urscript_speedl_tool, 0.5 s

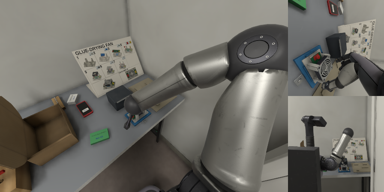R -34 431 366, 40 85 34, -67 2 74, 48, tips 12 -2 104, 13 81 105, 5 37 61, -9 34 55. Base. Head -27 44. Camera 513, 0 70 72, 100 0 0

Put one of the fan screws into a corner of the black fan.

speedl(in_tool([-0.001, 0.001, -0.001, 0.00, 0.00, 0.00]), a=5)
rq_move(102)
set_thumb([0.000, 0.000, 0.000])
set_index([0.000, 0.000, 0.000])
set_middle([0.000, 0.000, 0.000])
set_ring([0.000, 0.000, 0.000])
set_base([0.000, 0.000, 0.000])
set_head([0.00, 0.00])
